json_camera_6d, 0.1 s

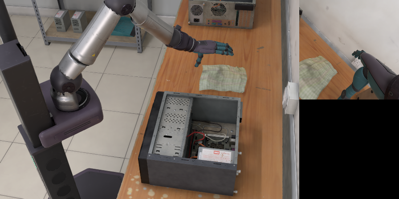R 278 -173 1687, 43 62 65, 90 -38 -23, 96, tips 15 -31 112, 21 124 112, 4 125 113, -13 126 109, -29 121 89. Camera 1252, -7 -72 -69
{"arm": {"position": [0.278, -0.173, 1.687], "rotation": [-0.099, -0.685, 0.722, 0.896, -0.377, -0.235], "gripper": 0.096, "thumb": [0.015, -0.031, 0.112], "index": [0.021, 0.124, 0.112], "middle": [0.004, 0.125, 0.113], "ring": [-0.013, 0.126, 0.109], "little": [-0.029, 0.121, 0.089]}}

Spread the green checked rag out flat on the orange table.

{"done": true}
